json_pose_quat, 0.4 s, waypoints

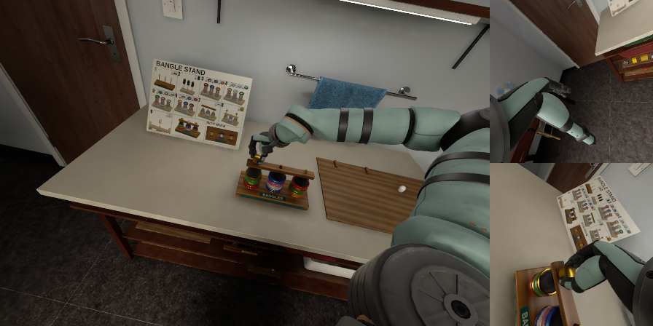R 504 -396 142, 0 0 -100, 100 -8 0, 19, tips 13 23 104, 17 55 105, 4 56 104. L 337 400 306, 0 0 -100, -100 0 0, 81, tips 13 10 103, 18 -89 104, 3 -90 105. Base. Head -37 31. Camera 187 -54 522, 55 -51 -66, -58 -80 14
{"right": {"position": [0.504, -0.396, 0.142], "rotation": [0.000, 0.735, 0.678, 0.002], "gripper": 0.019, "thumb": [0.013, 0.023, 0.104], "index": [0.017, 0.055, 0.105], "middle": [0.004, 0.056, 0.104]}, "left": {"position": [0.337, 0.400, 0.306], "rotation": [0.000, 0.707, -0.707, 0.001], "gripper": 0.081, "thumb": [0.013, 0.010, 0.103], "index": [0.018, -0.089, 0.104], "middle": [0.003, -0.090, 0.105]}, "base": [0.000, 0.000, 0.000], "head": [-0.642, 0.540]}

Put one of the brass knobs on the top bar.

{"right": {"position": [0.503, -0.397, 0.140], "rotation": [-0.002, 0.802, 0.597, -0.004], "gripper": 0.004, "thumb": [0.014, 0.039, 0.099], "index": [0.017, 0.047, 0.102], "middle": [0.004, 0.049, 0.102]}, "head": [-0.640, 0.541]}
